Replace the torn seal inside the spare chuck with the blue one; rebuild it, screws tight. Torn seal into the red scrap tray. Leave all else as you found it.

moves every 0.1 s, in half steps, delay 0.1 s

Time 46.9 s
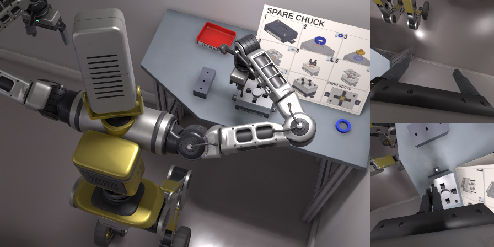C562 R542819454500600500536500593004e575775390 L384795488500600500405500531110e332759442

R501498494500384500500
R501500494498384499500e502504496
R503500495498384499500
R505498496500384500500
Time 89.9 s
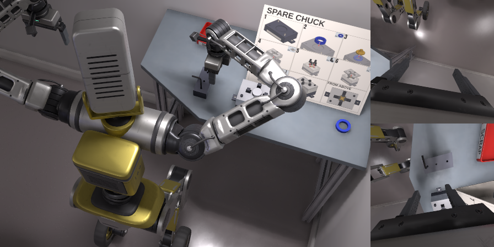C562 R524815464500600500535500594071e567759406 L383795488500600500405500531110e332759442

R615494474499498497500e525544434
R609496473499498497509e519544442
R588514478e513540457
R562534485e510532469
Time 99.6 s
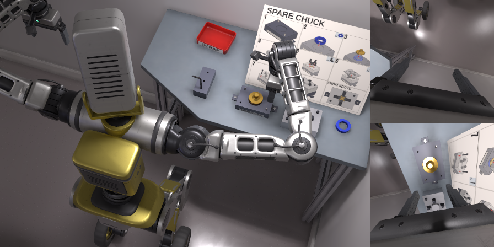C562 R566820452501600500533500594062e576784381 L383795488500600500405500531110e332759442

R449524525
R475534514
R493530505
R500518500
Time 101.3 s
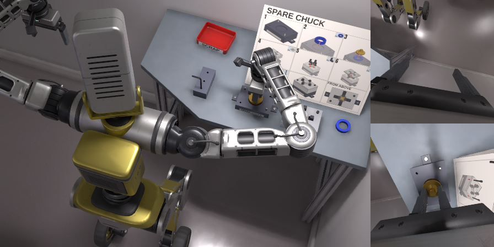C562 R557837456500600500534500594025e576783387 L383795488500600500405500531110e332759442

hold
R500500500
hold
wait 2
R500482500
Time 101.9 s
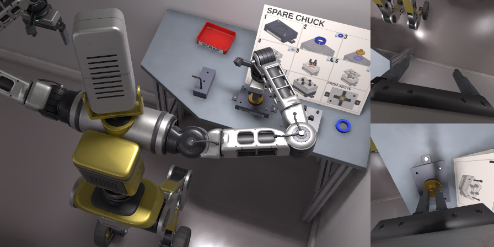C562 R557837456500600500534500594015e576783387 L383795488500600500405500531110e332759442

R505462498
R529452492
R557452482
R584468474
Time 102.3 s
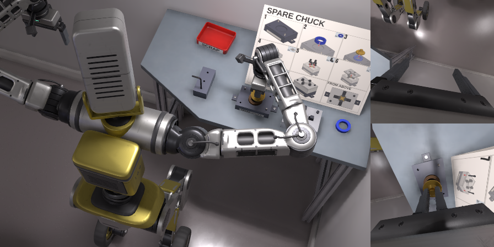C562 R561829455500600500533500594015e576783384 L383795488500600500405500531110e332759442

R603486468
R609494464
R612494464
R611494465
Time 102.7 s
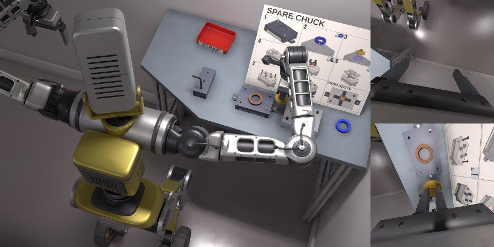C562 R581826449499600500534500594015e576786378 L384795488500600500405500531110e332759442

R611494465
R611494465
R611494465e499484515
R611494465e502476526
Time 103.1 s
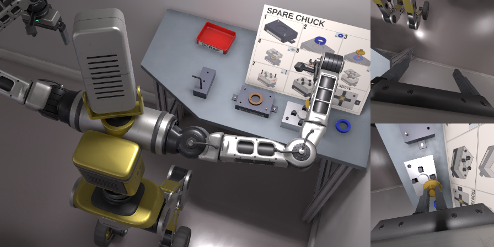C562 R608825440499600500534500594015e576786379 L384795488500600500405500531110e332759442

R607496468
R585516475
R561532482
R532538490
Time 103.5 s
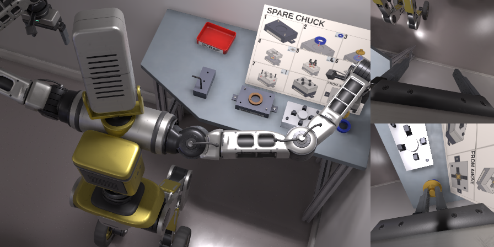C562 R629827433499600500534500594015e576783386 L384795488500600500405500531110e332759442

R510534498
R502518501
hold
hold
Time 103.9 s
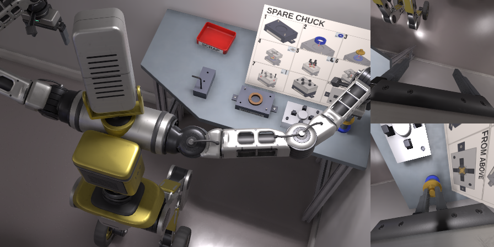C562 R632832432500600500534500594015e576784386 L384795488500600500405500531110e332759442

hold
hold
hold
R499498502
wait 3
R501514498
R504530497
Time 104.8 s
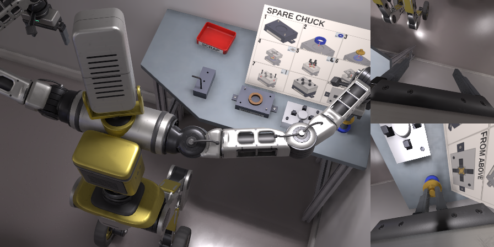C562 R632833433500600500533500594015e576784386 L383795488500600500405500531110e332759442

R504538497
R501536498
R501528498
R500520500
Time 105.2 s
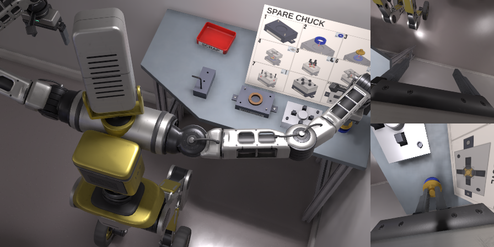C562 R632841432500600500534500594015e577786386 L384795488500600500405500531110e332759442

R500514500
R500510500
hold
hold
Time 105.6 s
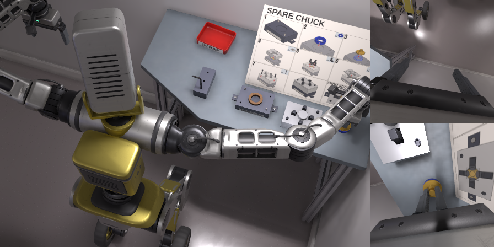C562 R632844432500600500533500594015e577787386 L384795488500600500405500531110e332759442

hold
hold
R500502500500500500515
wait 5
R500480500
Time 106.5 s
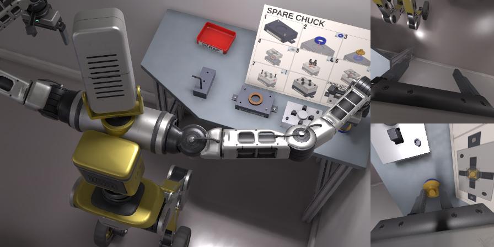C562 R632844432500600500533500594030e577787386 L383795488500600500405500531110e332759442

R496460500500500500504
R476446508
R453444516500500500507
R424456525
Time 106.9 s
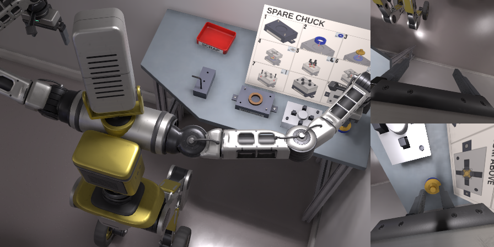C562 R630836433500600500533500594034e576786384 L384795488500600500405500531110e332759442

R399474533500500500508
R388480536
R387482536501500503507
R386482537
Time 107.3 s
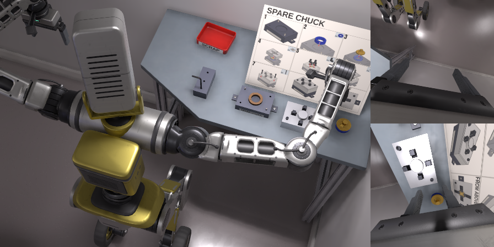C562 R610829440501600500533500594049e576787377 L383795488500600500405500531110e332759442

R386482537499500502508
R386482537499500502500
R386484537501500503508e501478523
R386484537e501470532
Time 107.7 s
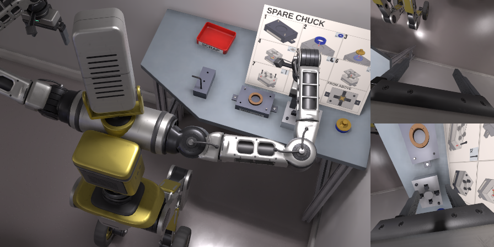C562 R585825448501600500533499594064e576787378 L383795488500600500405500531110e332759442

R391486536499500502504
R410504530
R434526522
R462536512
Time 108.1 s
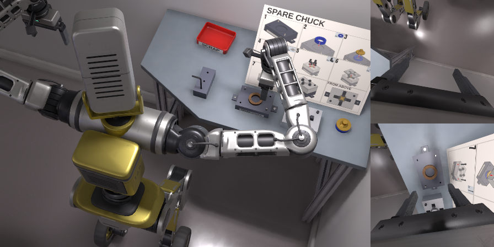C562 R560823455501600500533500594076e576781387 L383795488500600500405500531110e332759442

R487534504501500503500
R497522501
hold
hold
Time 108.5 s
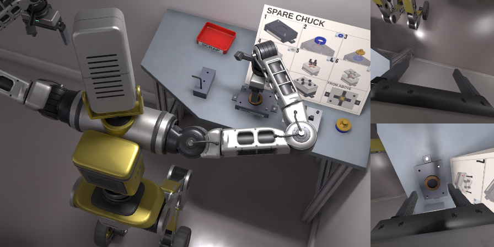C562 R557829456500600500533500594076e576782387 L384795488500600500405500531110e332759442

hold
R502516501500500500496
R502534501500500500489
R501544498
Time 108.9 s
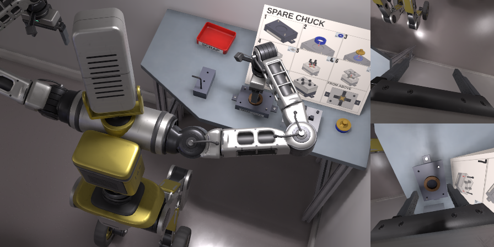C562 R557833456500600500533500594065e576783387 L383795488500600500405500531110e332759442

R501544498500500500494
R500538500
R499530502
R500516500
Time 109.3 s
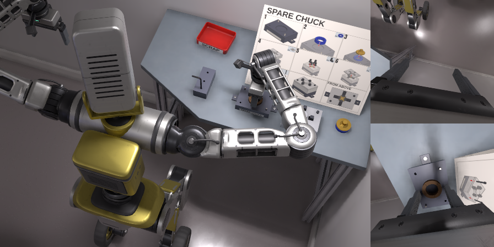C562 R557841456500600500533500594059e576785387 L383795488500600500405500531110e332759442

hold
R500500500
R500500500500500500460
R500500500500500500460
